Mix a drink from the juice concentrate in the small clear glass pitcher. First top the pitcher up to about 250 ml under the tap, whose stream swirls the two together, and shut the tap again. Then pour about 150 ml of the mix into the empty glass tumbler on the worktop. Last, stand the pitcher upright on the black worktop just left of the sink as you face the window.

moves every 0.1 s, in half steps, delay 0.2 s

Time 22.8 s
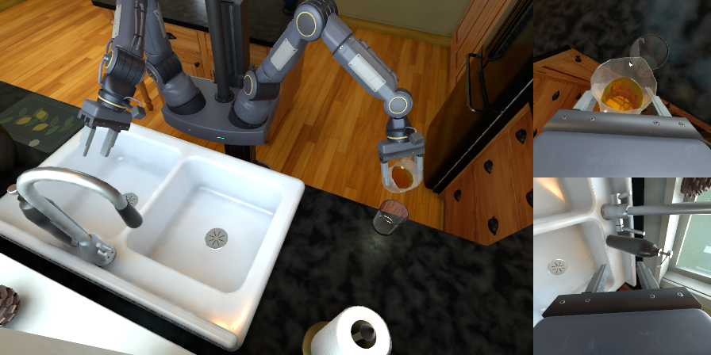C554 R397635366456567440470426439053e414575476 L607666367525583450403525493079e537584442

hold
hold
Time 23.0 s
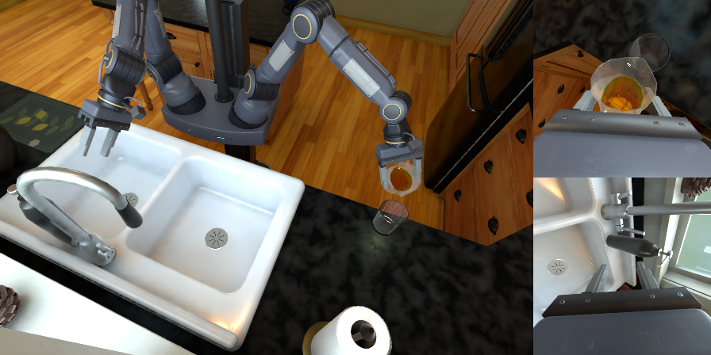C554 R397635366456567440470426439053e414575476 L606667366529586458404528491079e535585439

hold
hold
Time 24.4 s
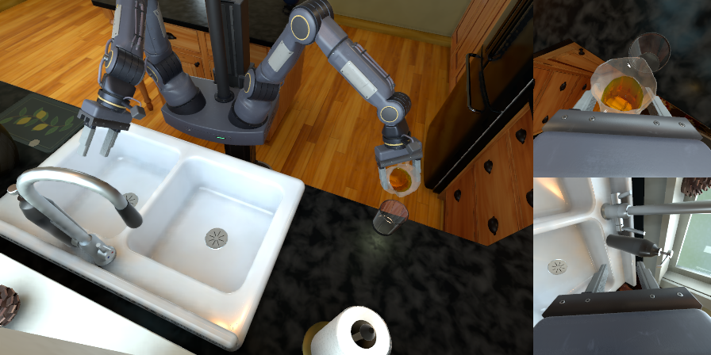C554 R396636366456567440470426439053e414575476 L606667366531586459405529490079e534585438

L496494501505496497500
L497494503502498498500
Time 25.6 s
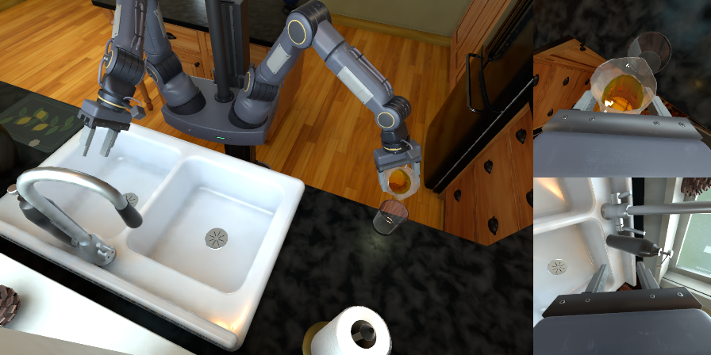C554 R396636366456567440470426439053e414575476 L605667365534588466406532490079e532585435

hold
hold
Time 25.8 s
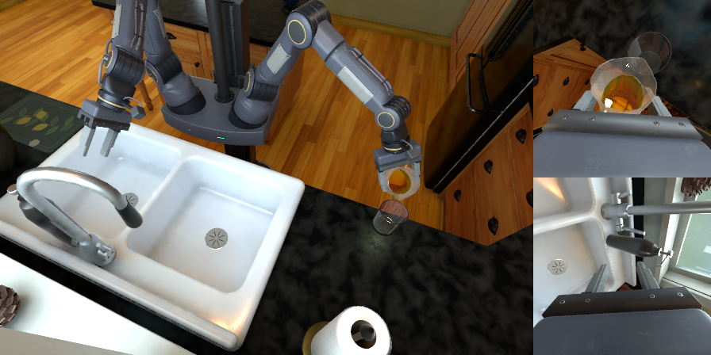C554 R396636366456567440470426439053e414575476 L605667365534588466406532490079e532585435

L498494502504500499500
L498494500507500497500
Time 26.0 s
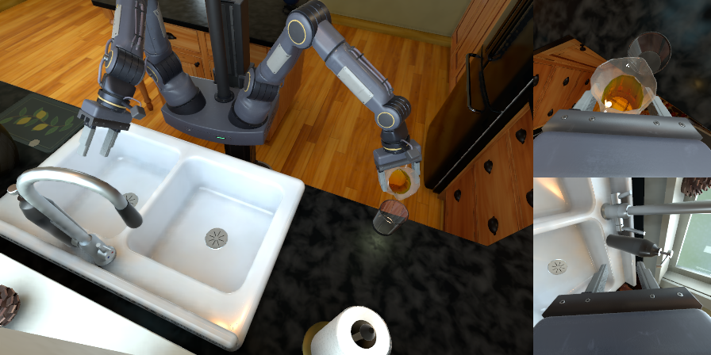C554 R396636366456567440470426439053e414575476 L605667365534588466406532490079e532585435

L497494497512500494500
L495492495516500493500
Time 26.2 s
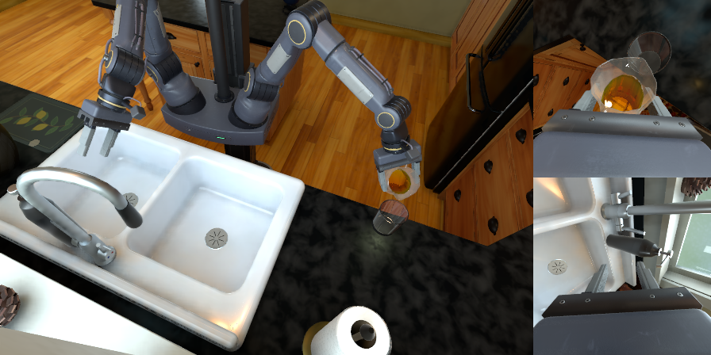C554 R396635366456567440470426439053e414575476 L605667365534588467406532490079e532586434

L493490494518500494500
L494490492518500494500
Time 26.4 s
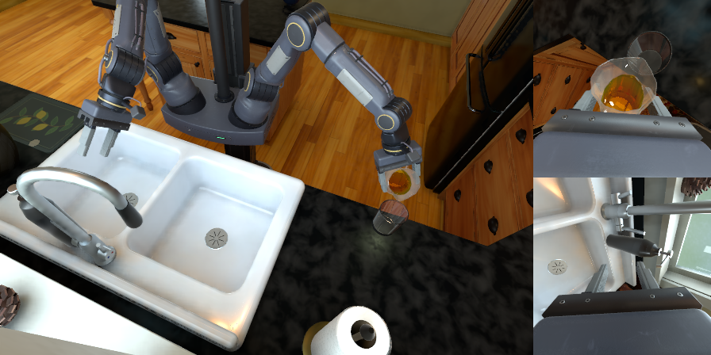C554 R396635366456567440470426439053e414575476 L605667364535589470406534491079e531586432

L497492497516500493500
L496494499515502495500
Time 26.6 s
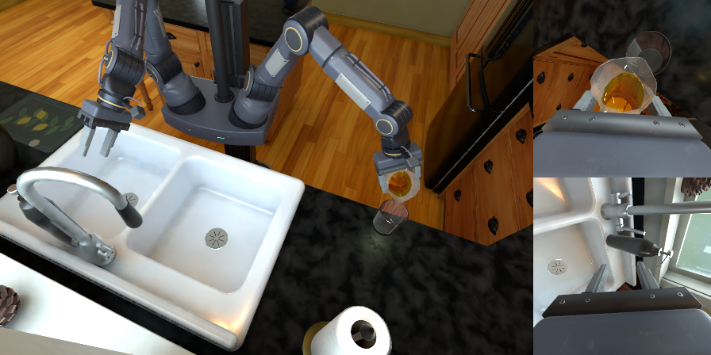C554 R396636366456567440470426439053e414575476 L604667363537590476407537494079e530588429

L500492502513500495500
L498492502512500494500
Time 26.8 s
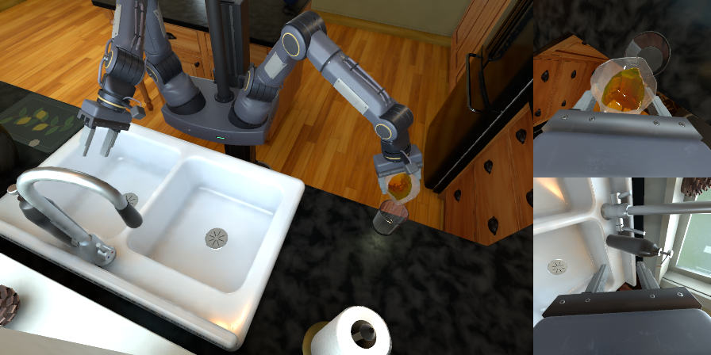C554 R396636366456567440470426439053e414575476 L604667362539590482408539496079e529589426

L498492502509500496500
L497494503507500497500
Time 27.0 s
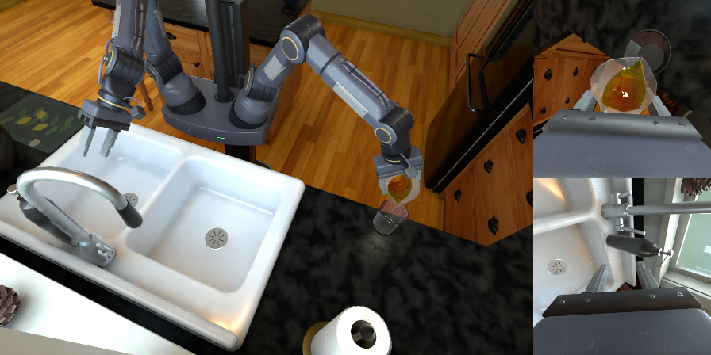C554 R396635366456567440470426439053e414575476 L604666362540591487409540498079e528590424

L499494504507500497500
L497494503507500497500
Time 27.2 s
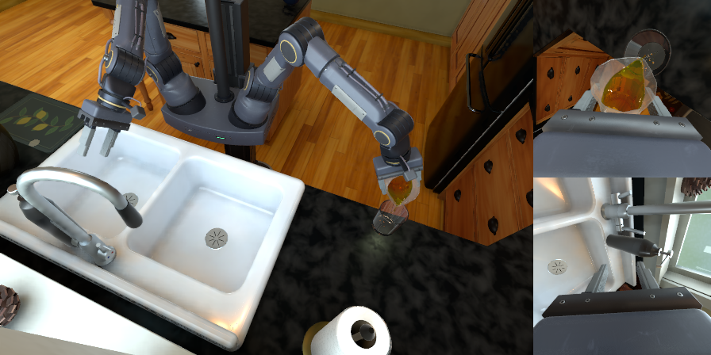C554 R396636366456567440470426439053e414575476 L604666362541590489409542499079e527591423

L498494502507500497500
L498494502507500497500
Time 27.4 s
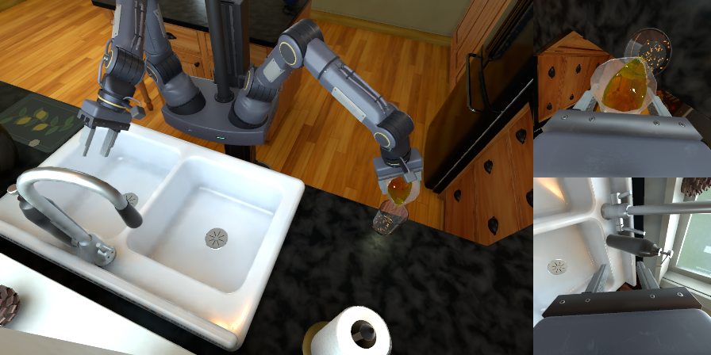C554 R396635366456567440470426439053e414575476 L604666362542590491409542500079e527592422

L497494503507500497500
L497492503505500497500
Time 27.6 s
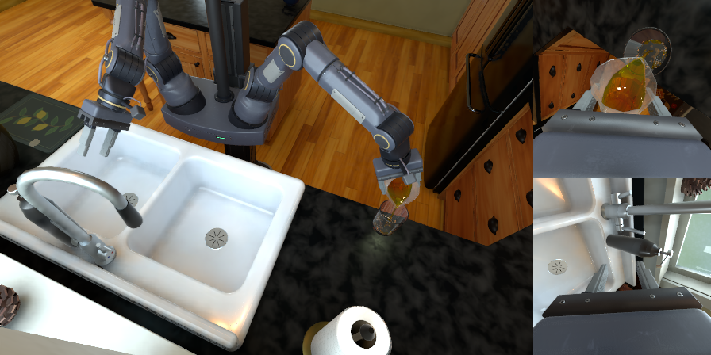C554 R396635366456567440470426439053e414575476 L604666361543590494410543501079e527592421

L498492502505500497500
L498492502507500497500
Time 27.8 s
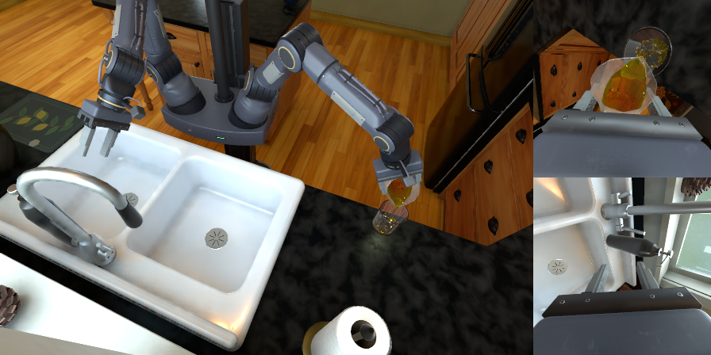C554 R396636366456567440470426439053e414575476 L604666361543590496410543502079e526593420

L497492503507500497500
L499490504507500497500
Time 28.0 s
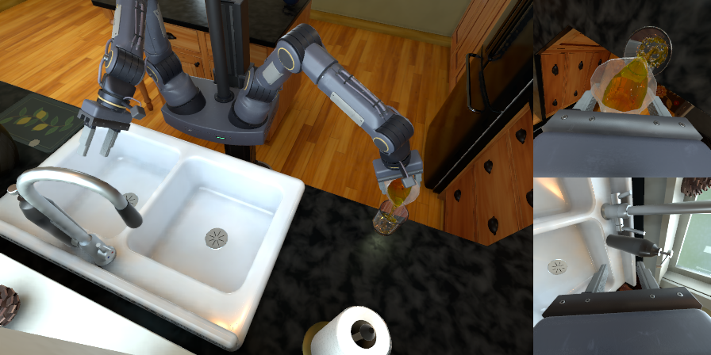C554 R396635366456567440470426439053e414575476 L604666361544590497410544503079e526593419

L497490503506500499500
L498492502507500497500
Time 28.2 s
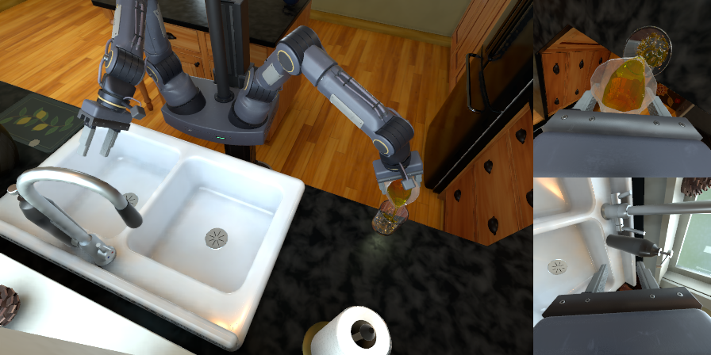C554 R396636366456567440470426439053e414575476 L604666361545589499411545504079e526594418

L498492502505500497500
L498492502507500497500
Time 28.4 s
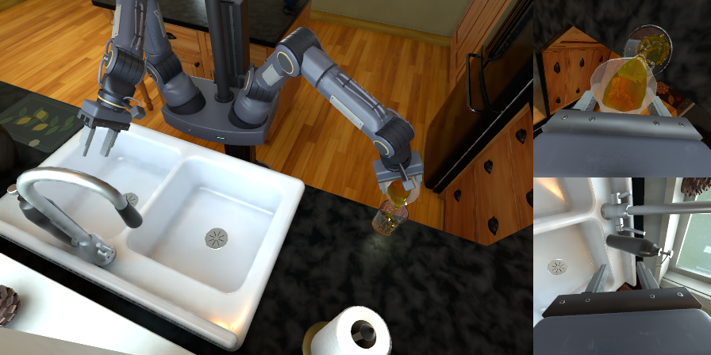C554 R396636366456567440470426439053e414575476 L604665361545589501411545505079e526595417

L500490502507500497500
L500492502507500497500
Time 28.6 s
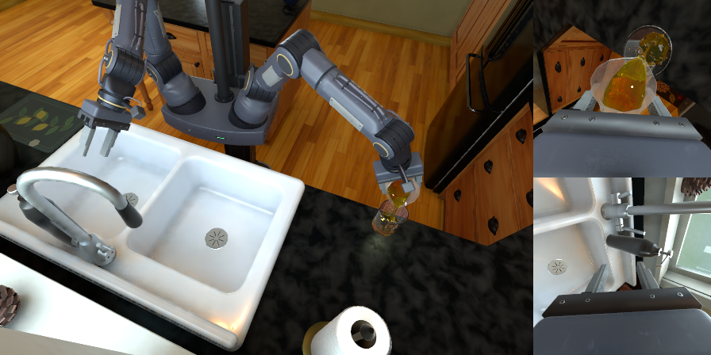C554 R396636366456567440470426439053e414575476 L604665361546589503411545506079e525595417

L497492503507500497500
L497492503505500497500
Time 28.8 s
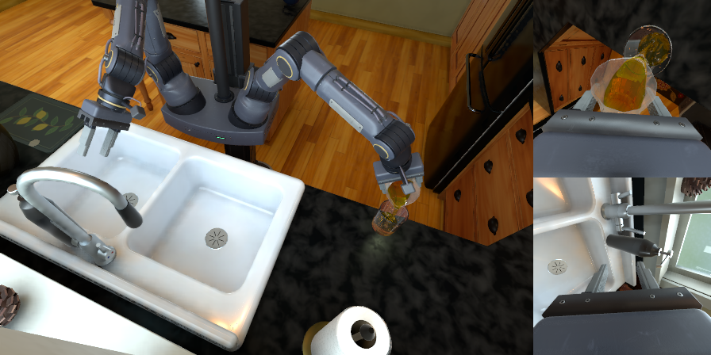C554 R396636366456567440470426439053e414575476 L604665361546589505411546507079e525596416

L498492502505500497500
L498492502507500497500
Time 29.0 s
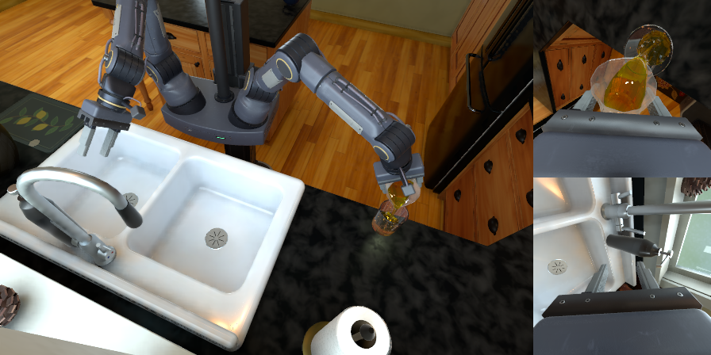C554 R396636366456567440470426439053e414575476 L604664361547588507412546508079e525597415

hold
hold
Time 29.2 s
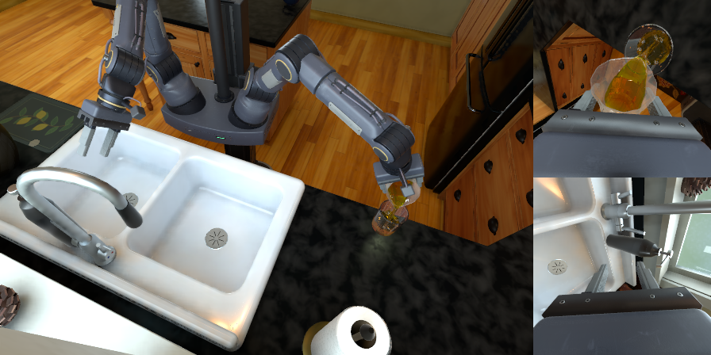C554 R396635366456567440470426439053e414575476 L604664361548588508412547509079e525597414

hold
L497494503
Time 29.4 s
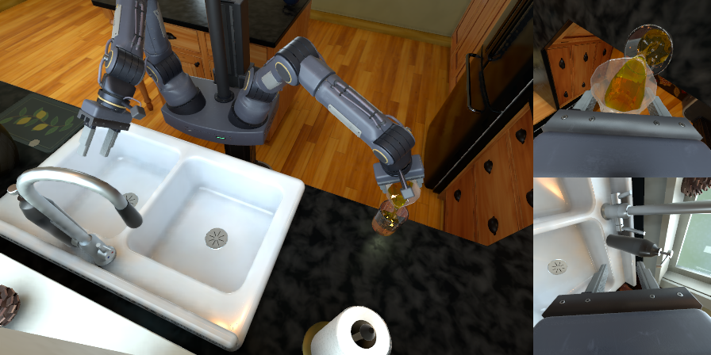C554 R396636366456567440470426439053e414575476 L604664361548587510412547510079e525598413

hold
hold
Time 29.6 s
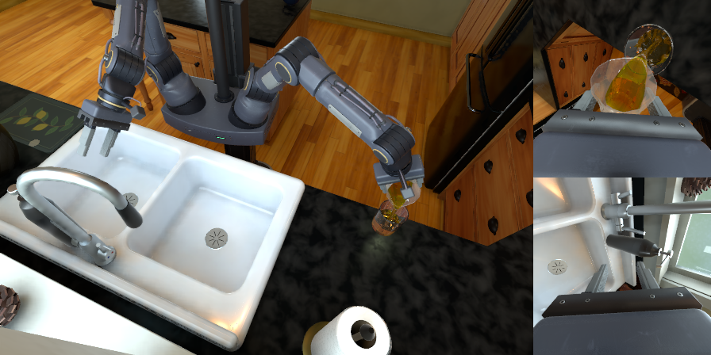C554 R396635366456567440470426439053e414575476 L604664361548587510412547510079e525598413

hold
hold
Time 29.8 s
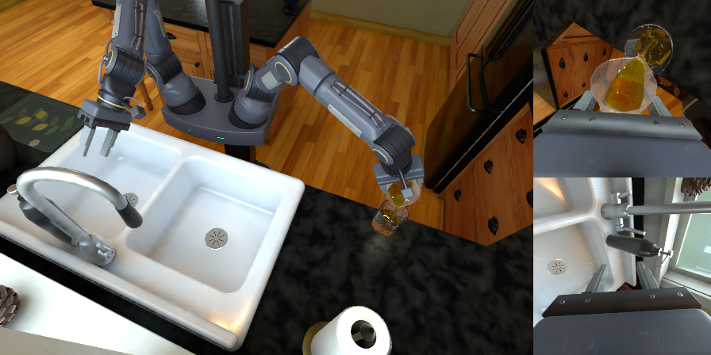C554 R396636366456567440470426439053e414575476 L604664361548587510412547510079e525598413

hold
hold
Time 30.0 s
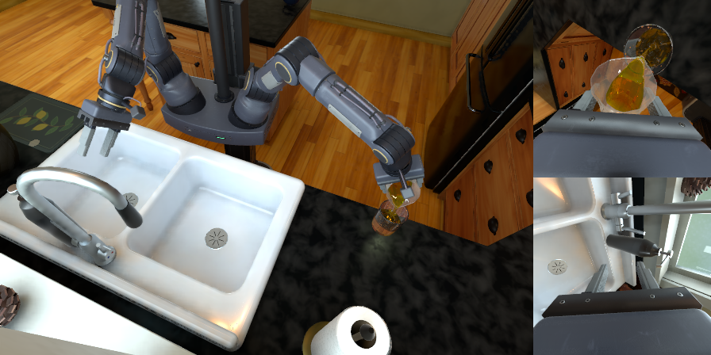C554 R396636366456567440470426439053e414575476 L604664361548587510412547510079e525598413

hold
L497494503502500498500
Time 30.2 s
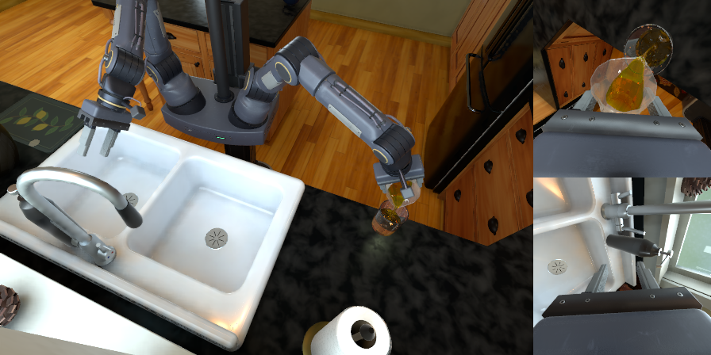C554 R396636366456567440470426439053e414575476 L604664361548587510412547510079e525598413

hold
L498494502500500500500
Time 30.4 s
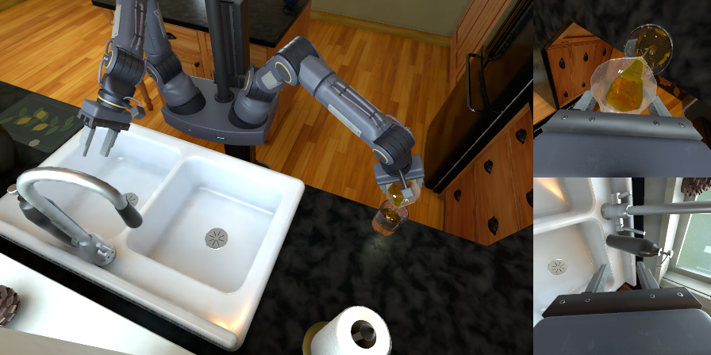C554 R396636366456567440470426439053e414575476 L604664361548587510412547510079e525598413

L499496504496500501500
L499500506489500502500
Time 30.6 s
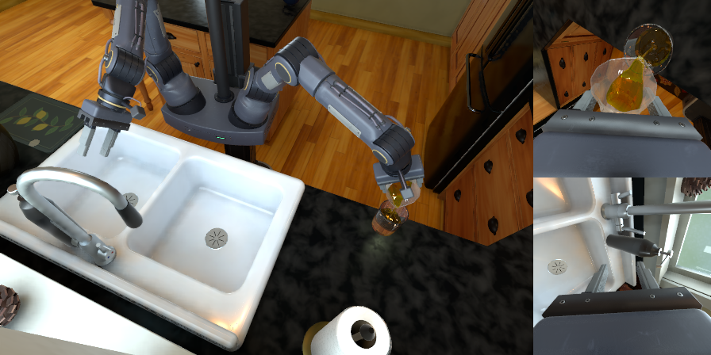C554 R396636366456567440470426439053e414575476 L604664361548587511412547510079e524598413

L499502506485500505500
L499502506480500508500
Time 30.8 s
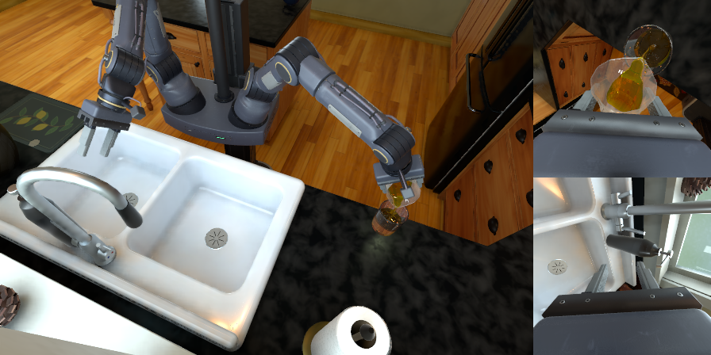C554 R396636366456567440470426439053e414575476 L604664361548587509412547509079e525598414

L498502508475500509500
L500502510472500508500
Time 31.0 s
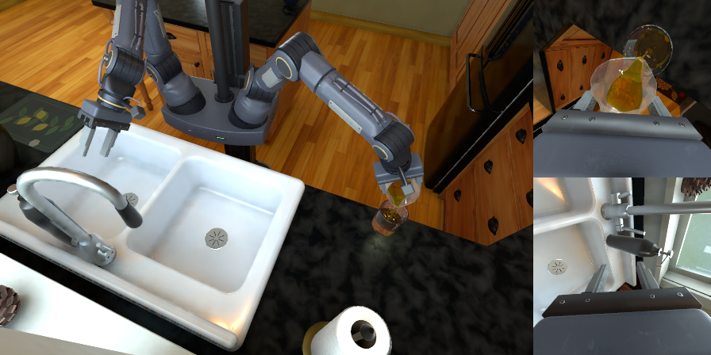C554 R396636366456567440470426439053e414575476 L604665361546589504411546506079e525596416

L500502510469500509500
L499500512469500509500
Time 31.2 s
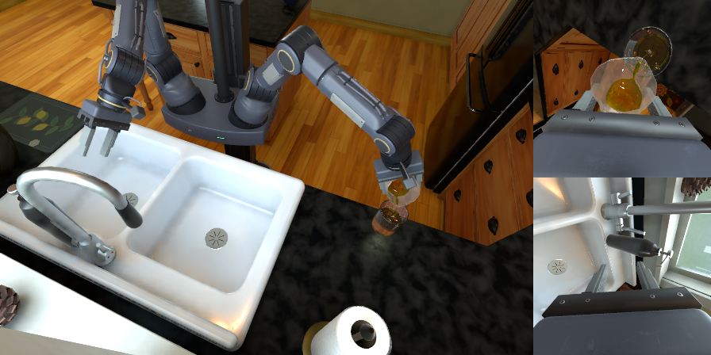C554 R396636366456567440470426439053e414575476 L604666361543590496410543502079e526593420

L498498516469500509500
L493496523467498511500
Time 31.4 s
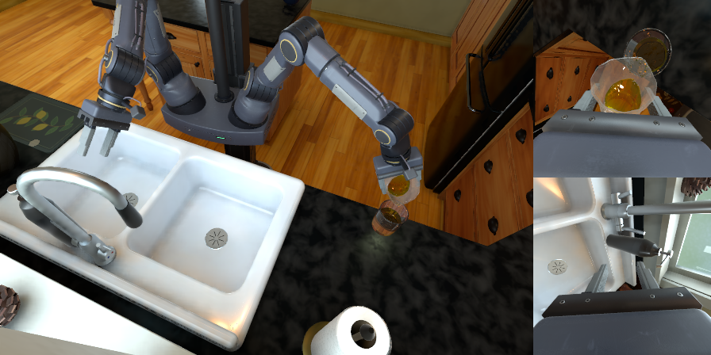C554 R396635366456567440470426439053e414575476 L604666362540590485408540498079e528590425

L488492526467496511500
L483490529467494509500
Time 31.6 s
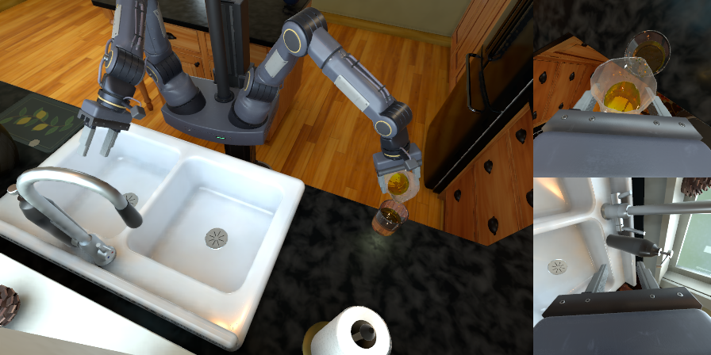C554 R396636366456567440470426439053e414575476 L604667363537589474407536493079e530587431

L475490527467494509500
L467492519470492507500
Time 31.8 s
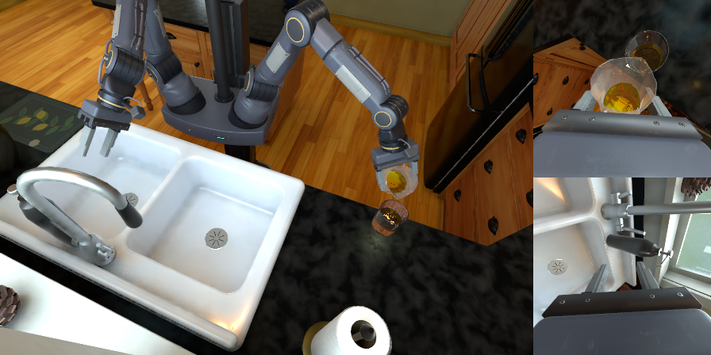C554 R396636366456567440470426439053e414575476 L603667366533587463406531487079e532584438

L461494508472492508500
L453498489476492507500
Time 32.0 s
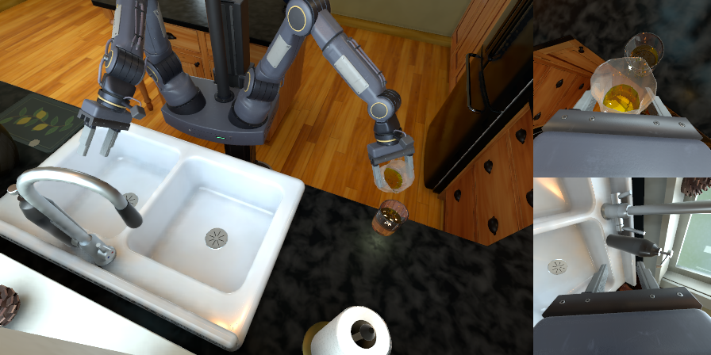C554 R396635366456567440470426439053e414575476 L601666368531582453405526481079e532581445

L448500478481492504500
L439504461481494504500
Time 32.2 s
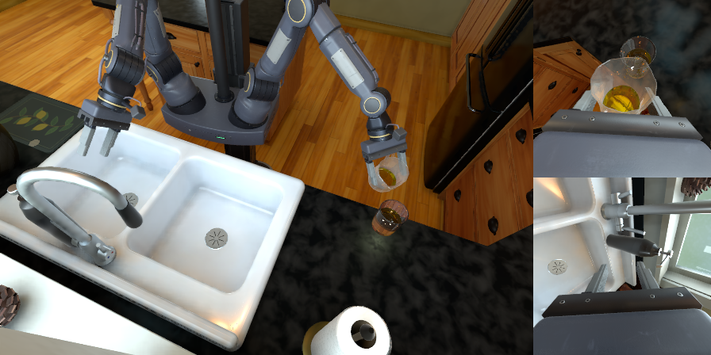C554 R396635366456567440470426439053e414575476 L597666369531578445405520476079e532580450

L438506455483494504500
L439508453485492503500
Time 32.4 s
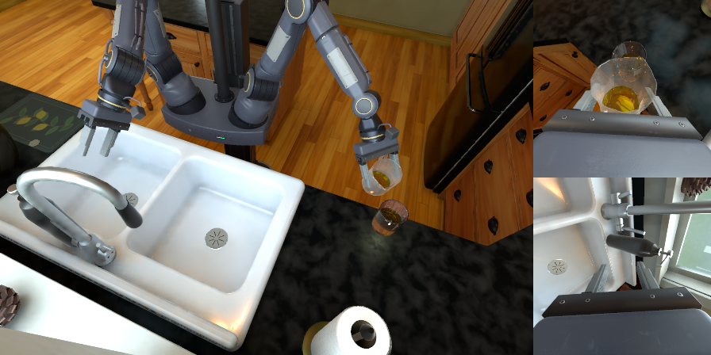C554 R396636366456567440470426439053e414575476 L592666366531574440406517471079e532579452

L437506451483492502500
L435508450483494502500
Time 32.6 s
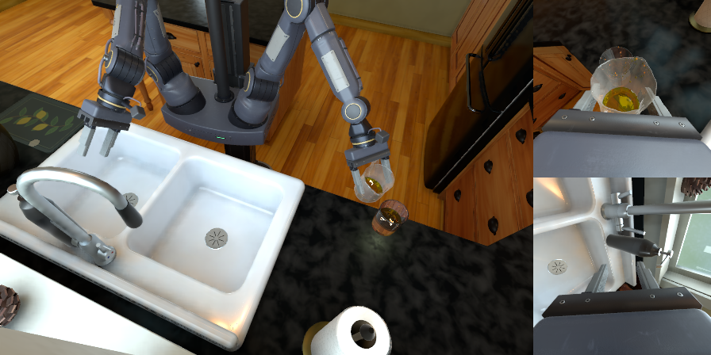C554 R396636366456567440470426439053e414575476 L585668361532570436406513468079e532579451

L439508453483494502500
L439506453483492502500
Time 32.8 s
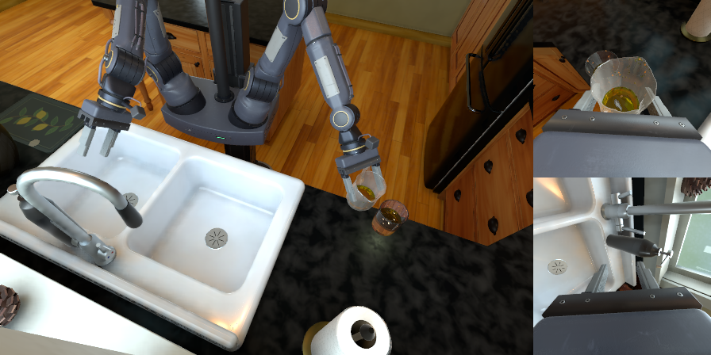C554 R396636366456567440470426439053e414575476 L578669355533566433407510464079e531579449

L440508456485492503500
L445508461487494501500
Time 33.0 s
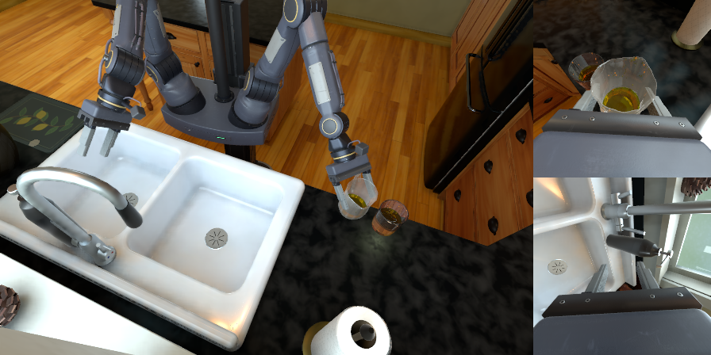C554 R396636366456567440470426439053e414575476 L572670350534562430408507461079e530580445

L456510467487496501500
L470512479492498500500
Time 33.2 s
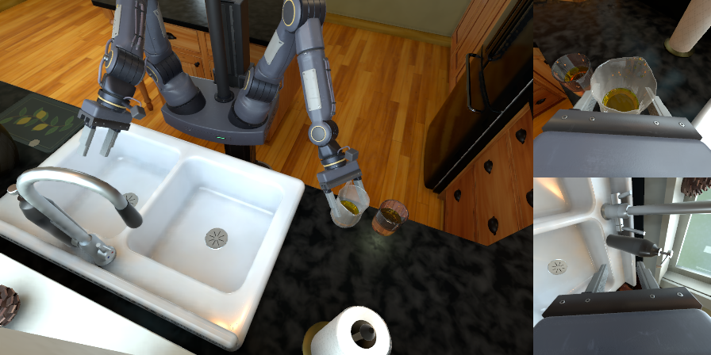C554 R396635366456567440470426439053e414575476 L565671345536558427409504458079e529581441

L482514490496498501500
L491510496
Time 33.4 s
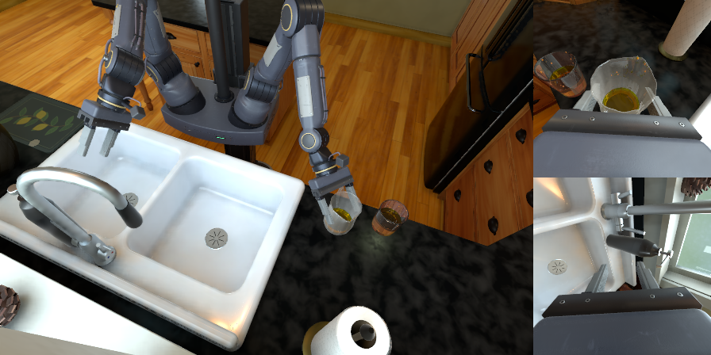C554 R396636366456567440470426439053e414575476 L560673340537555425410501456079e528583437

L496508501498500500500
L497504503
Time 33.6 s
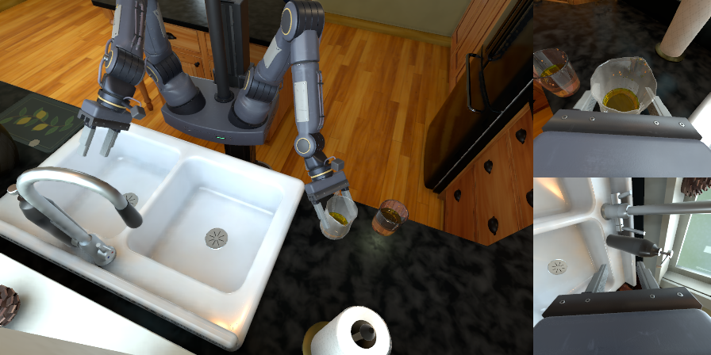C554 R396636366456567440470426439053e414575476 L558675339538554425410500456079e528584435

L499502504
hold
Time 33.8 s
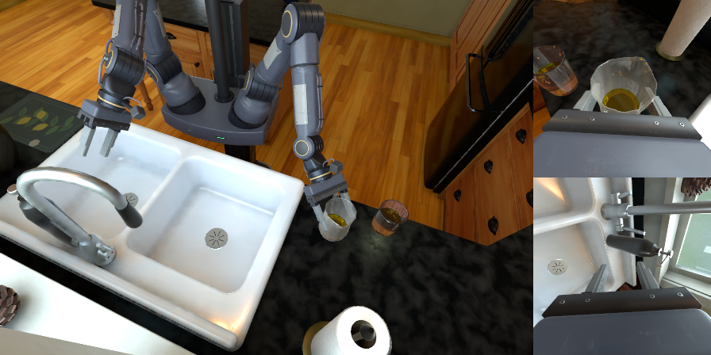C554 R396636366456567440470426439053e414575476 L558676338538554424410500456079e529585433

hold
hold
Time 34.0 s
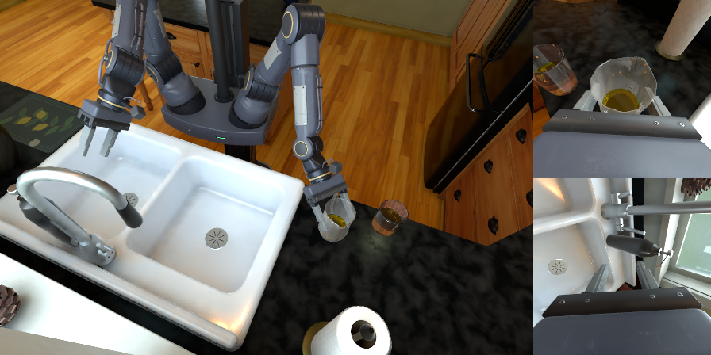C554 R396635366456567440470426439053e414575476 L558677338538553424410500456079e529585433

L499500504498500500531
L499496504
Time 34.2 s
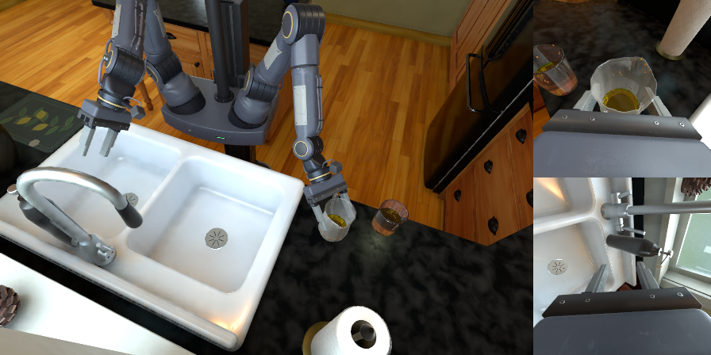C554 R396636366456567440470426439053e414575476 L558677338538554424410500456079e529585433

L496494509
L491488514
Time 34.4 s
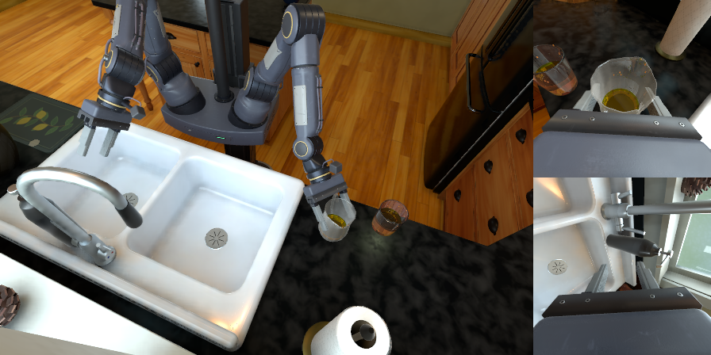C554 R396636366456567440470426439053e414575476 L558677338538553424410500456079e529585433

L486480527
L480470543
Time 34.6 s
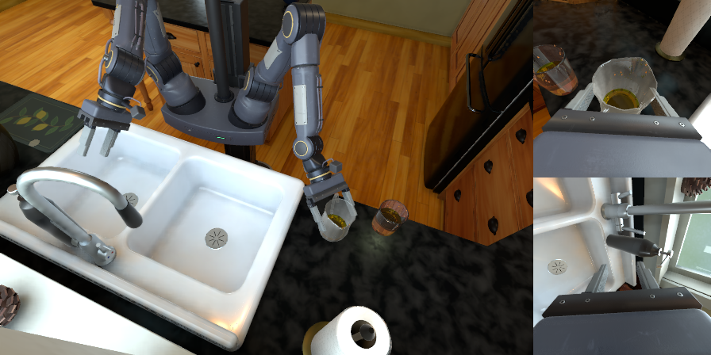C554 R396636366456567440470426439053e414575476 L558677339538553424410500455103e529585434

L472460559
L468452567
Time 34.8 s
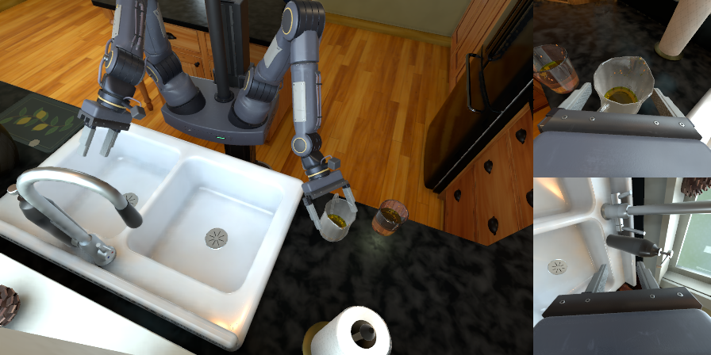C554 R396636366456567440470426439053e414575476 L557675341538553424410500455110e529583436

L466450568
L470458561
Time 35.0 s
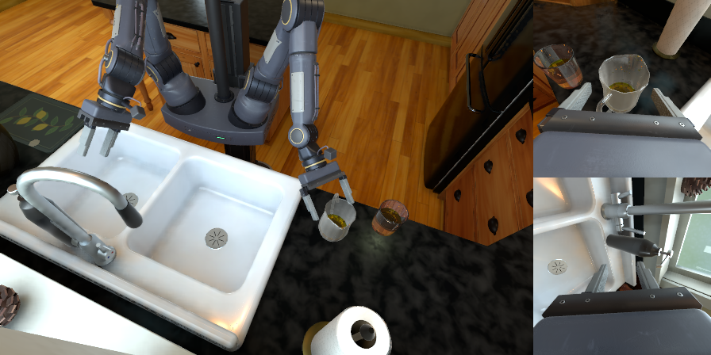C554 R396636366456567440470426439053e414575476 L554671347538553424410500456110e529580444

L477470546
L485480529
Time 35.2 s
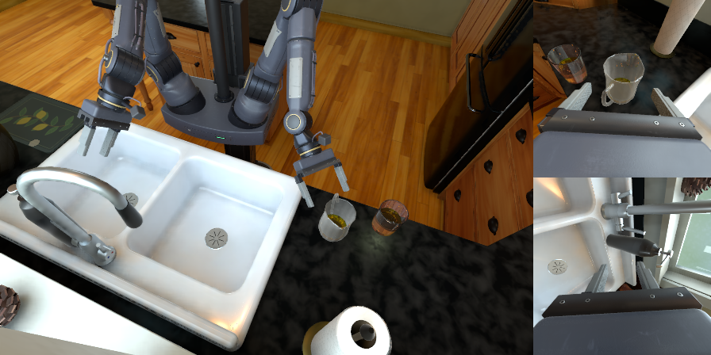C554 R396635366456567440470426439053e414575476 L550665355538553424410500456110e529578454

L491490514
hold
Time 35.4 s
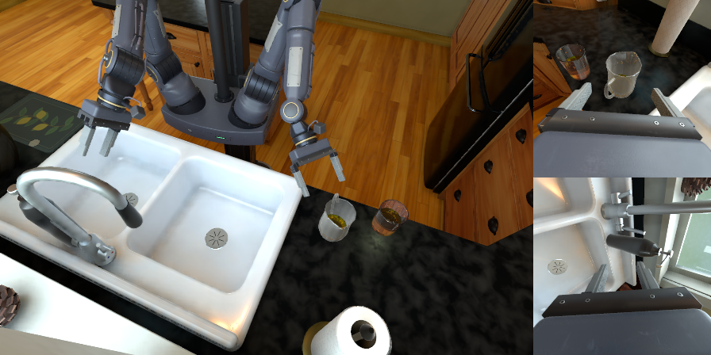C554 R396635366456567440470426439053e414575476 L548662360538553424410500456110e531577461

hold
hold
